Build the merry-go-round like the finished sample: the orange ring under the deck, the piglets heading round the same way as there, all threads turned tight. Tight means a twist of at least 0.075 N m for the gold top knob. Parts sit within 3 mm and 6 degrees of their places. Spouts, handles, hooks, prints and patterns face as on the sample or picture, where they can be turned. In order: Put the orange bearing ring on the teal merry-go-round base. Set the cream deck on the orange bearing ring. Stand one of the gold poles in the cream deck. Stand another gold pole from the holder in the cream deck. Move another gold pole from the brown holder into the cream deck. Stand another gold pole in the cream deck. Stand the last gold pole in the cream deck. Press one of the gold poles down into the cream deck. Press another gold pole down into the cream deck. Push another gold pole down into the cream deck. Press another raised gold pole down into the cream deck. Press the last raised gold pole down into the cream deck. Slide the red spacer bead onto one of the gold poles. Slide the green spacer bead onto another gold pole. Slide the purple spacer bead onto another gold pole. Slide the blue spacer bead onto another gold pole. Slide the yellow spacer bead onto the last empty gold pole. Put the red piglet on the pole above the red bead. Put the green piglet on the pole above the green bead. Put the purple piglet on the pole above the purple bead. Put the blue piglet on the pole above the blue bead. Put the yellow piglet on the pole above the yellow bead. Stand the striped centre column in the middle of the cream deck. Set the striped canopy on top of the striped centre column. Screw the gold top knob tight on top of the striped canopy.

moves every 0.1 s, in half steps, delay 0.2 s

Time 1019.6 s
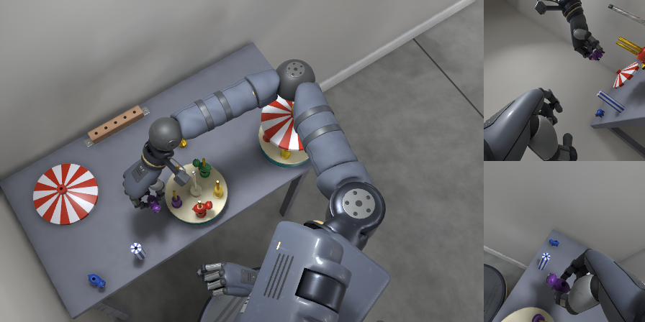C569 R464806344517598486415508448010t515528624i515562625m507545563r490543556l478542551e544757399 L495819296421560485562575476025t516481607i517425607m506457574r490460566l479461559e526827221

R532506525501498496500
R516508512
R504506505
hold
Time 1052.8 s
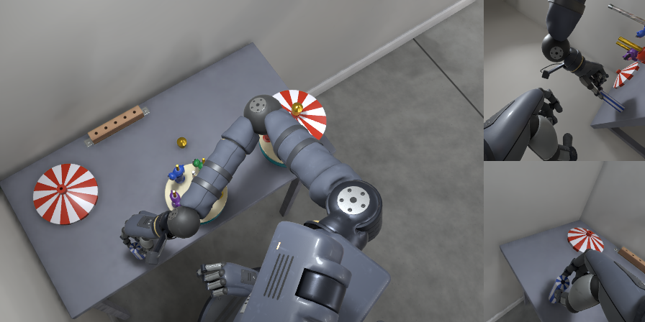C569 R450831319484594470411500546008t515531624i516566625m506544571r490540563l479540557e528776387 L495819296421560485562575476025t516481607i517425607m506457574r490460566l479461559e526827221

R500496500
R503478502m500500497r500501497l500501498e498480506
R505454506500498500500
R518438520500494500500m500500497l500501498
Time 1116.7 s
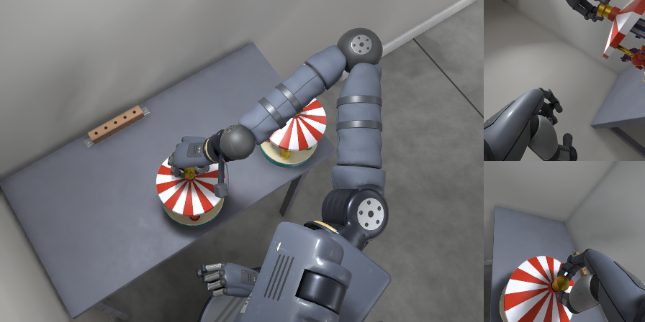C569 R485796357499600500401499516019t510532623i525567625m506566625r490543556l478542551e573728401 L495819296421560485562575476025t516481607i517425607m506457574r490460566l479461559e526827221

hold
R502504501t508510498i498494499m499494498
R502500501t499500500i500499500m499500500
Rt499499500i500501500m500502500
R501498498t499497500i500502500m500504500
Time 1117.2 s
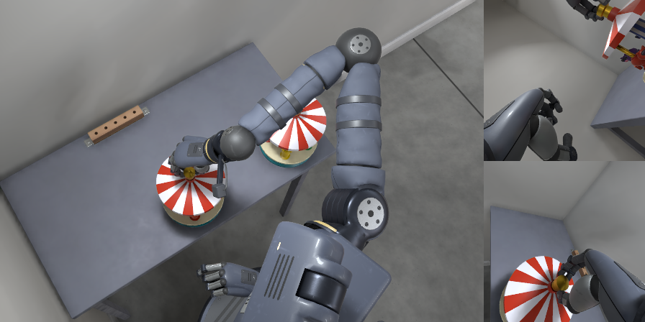C569 R485796358499600500402500518019t511532623i525568625m507566625r490543556l478542551e573728401 L495819296421560485562575476025t516481607i517425607m506457574r490460566l479461559e525827221

R501482498t500497500i500503500m500504500
R502466501t502490500i500507500m500508500r500499502l500499501
R514458508t504488501i499510500m500508500r500496504l500498505
R530460513i499506500r500499505l500499504
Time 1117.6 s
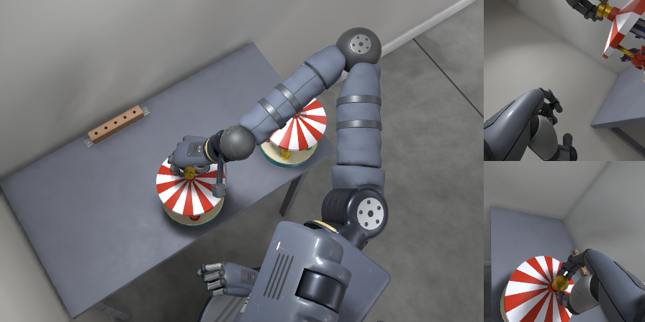C569 R485796358500600499402500519024t509530623i525570625m506569625r490543556l478542551e573727401 L495819296421560485562575476025t516481607i517425607m506457574r490460566l479461559e526827221

R550464523t503494501i499502500r500499503l501498504
R566468534t502497500r500501505l501499504e600522487
R576470539l501499504e610534479
R574470537l500501503
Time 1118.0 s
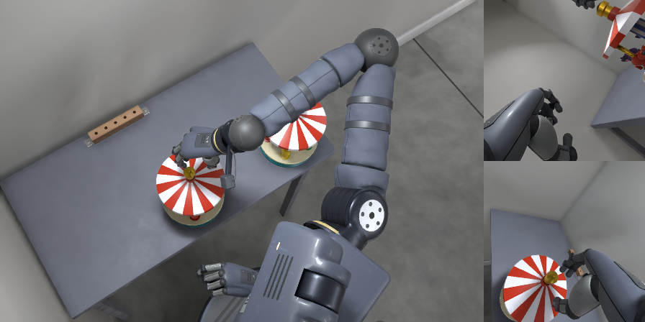C569 R491786361500600500402500519045t513518624i524578625m506577625r490541560l478540555e584727399 L494819296421560485562575476025t516481607i517425607m506457574r490460566l479461559e526827221

R563474529501500498500r500500502l500500502
R546482522l500500501
R524490512r500499501
Rr500499501
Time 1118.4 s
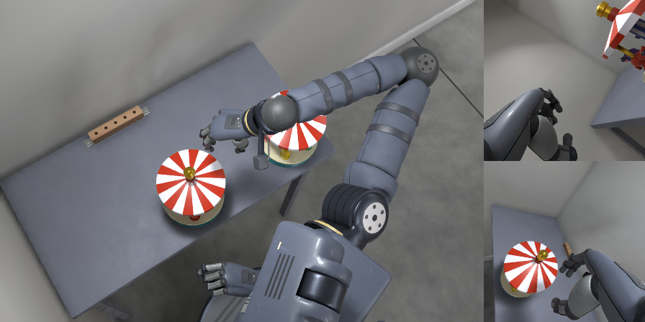C569 R507780368499600500402499519046t514516624i524578626m506578625r490541565l478539559e606736394 L495819296421560485562575476025t516481607i517425607m506457574r490460566l479461559e526827221

R500500500
hold
hold
hold
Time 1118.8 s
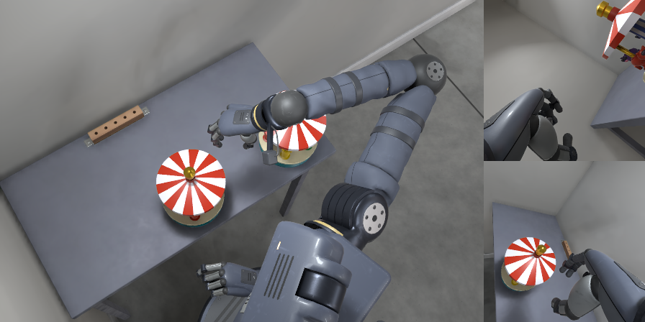C569 R510778370500600500402500519046t514516624i524578626m506578625r490540566l478539559e610739393 L495819296421560485562575476025t516481607i517425607m506457574r490460566l479461559e526827221

hold
hold
hold
hold
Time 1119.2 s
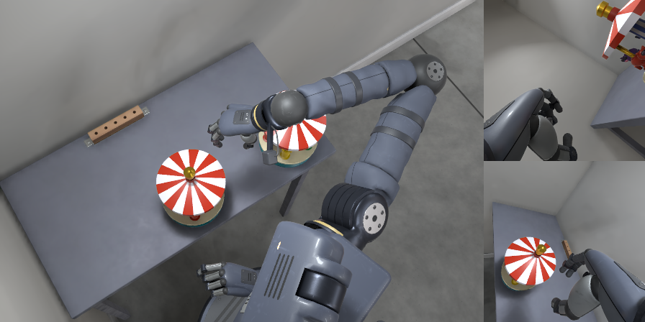C569 R510779370500600500402500519046t514516624i524578626m506578625r490540566l478539559e610739393 L495819296421560485562575476025t516481607i517425607m506457574r490460566l479461559e526827221

hold
hold
hold
hold
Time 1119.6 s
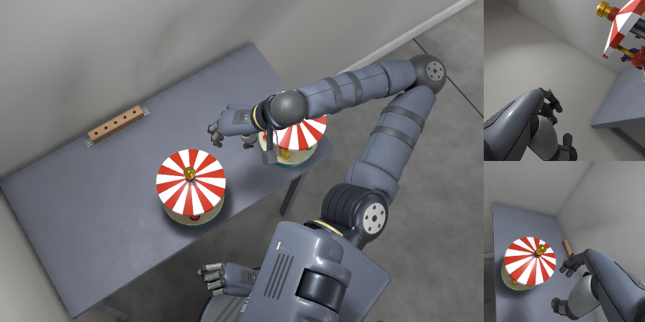C569 R510779370500600500402500519046t514516624i524578626m506578625r490540566l478539559e610739393 L495819296421560485562575476025t516481607i517425607m506457574r490460566l479461559e526827221

done
